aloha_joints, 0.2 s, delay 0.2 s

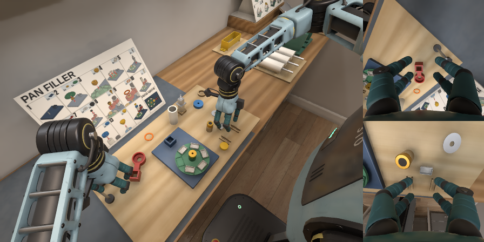R joints 88 44 -110 115 -91 74 -26, 361 -144 66, -17 0 -99, 11 -99 -2, 41, tips 19 -28 131, 19 29 131, -19 28 131, -19 -28 131. L joints 55 58 -56 106 -106 98 81, 458 275 135, -1 0 -100, 78 62 -1, 43, tips 18 30 131, 19 -29 131, -19 -29 131, -19 29 131. Torso joints 714. Base. Camera 204 261 608, 43 -43 -79, -74 -67 -3
[0.965, 1.015, -0.980, 1.859, -1.845, 1.714, 1.407, 0.38, 0.018, 0.030, 0.131, 0.019, -0.029, 0.131, -0.019, -0.029, 0.131, -0.019, 0.029, 0.131, 1.544, 0.776, -1.927, 2.008, -1.586, 1.295, -0.462, 0.37, 0.019, -0.028, 0.131, 0.019, 0.029, 0.131, -0.019, 0.028, 0.131, -0.019, -0.028, 0.131, 0.714, 0.000, 0.000, 0.000]

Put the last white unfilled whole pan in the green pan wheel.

[0.965, 1.014, -0.980, 1.858, -1.846, 1.714, 1.407, 0.39, 0.018, 0.030, 0.131, 0.019, -0.030, 0.131, -0.019, -0.029, 0.131, -0.019, 0.029, 0.131, 1.518, 0.782, -1.931, 1.983, -1.581, 1.282, -0.336, 0.37, 0.019, -0.029, 0.131, 0.019, 0.029, 0.131, -0.019, 0.028, 0.131, -0.019, -0.028, 0.131, 0.715, 0.000, 0.000, 0.000]
